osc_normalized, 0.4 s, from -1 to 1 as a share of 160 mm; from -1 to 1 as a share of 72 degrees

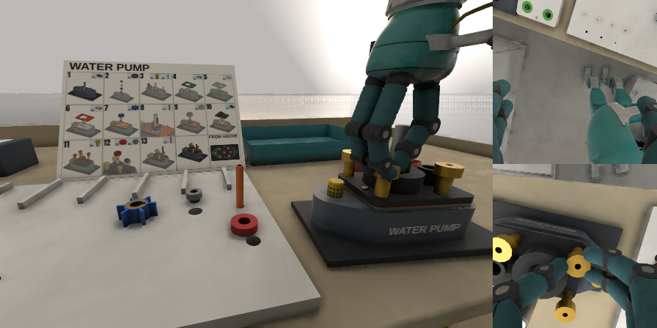R 312 -299 111, -1 -1 -100, 13 99 -1, 15, tips 0 -15 144, 12 16 145, -12 16 146. L 344 275 398, 0 0 -100, 0 -100 0, 126, tips 0 75 145, 12 -74 147, -12 -74 147. Base. Head -29 18. Camera 190 -45 185, 83 -45 -31, -48 -88 0

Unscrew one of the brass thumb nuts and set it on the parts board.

[-0.013, 0.010, 0.002, -0.001, -0.002, -0.236, 0.70, 0.000, -0.097, 0.037, 0.000, 0.074, 0.024, 0.000, 0.086, 0.030, 0.000, 0.000, 0.000, 0.000, 0.000, 0.000, -1.00, 0.000, 0.000, 0.000, 0.000, 0.000, 0.000, 0.000, 0.000, 0.000, 0.000, 0.000, 0.000, 0.000, 0.000]
